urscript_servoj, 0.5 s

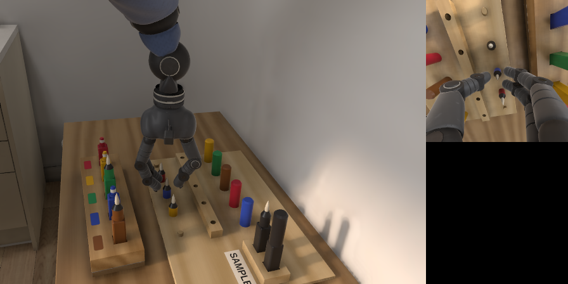R joints 118 12 -126 106 -55 18 3, 711 26 56, -1 0 -100, -100 4 1, 25, tips 0 -25 177, 15 23 178, -15 22 178. Torso joints 591. Camera 718 -651 517, 11 87 -47, 99 -9 6
servoj([2.0529, 0.2085, -2.1986, 1.8521, -0.9541, 0.3211, 0.0601])
rq_move(214)
set_thumb([0.000, -0.025, 0.177])
set_index([0.015, 0.023, 0.178])
set_middle([-0.015, 0.022, 0.178])
set_torso([0.591])

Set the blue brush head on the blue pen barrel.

servoj([2.0286, 0.2014, -2.2173, 1.8536, -0.9329, 0.2818, 0.0660])
set_middle([-0.015, 0.023, 0.178])
